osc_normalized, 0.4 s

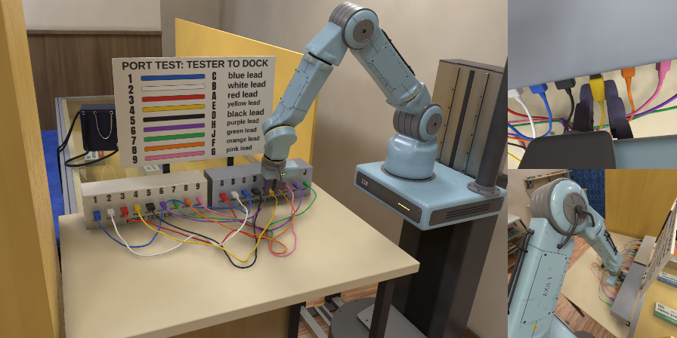R 519 -66 60, 1 -21 -98, -100 1 -1, 14. Base. Camera 1057 973 599, -39 -84 -38, -91 41 5

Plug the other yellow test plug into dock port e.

[0.000, -0.015, -0.013, 0.004, 0.006, 0.000, 1.00, 0.000, 0.000, 0.000]
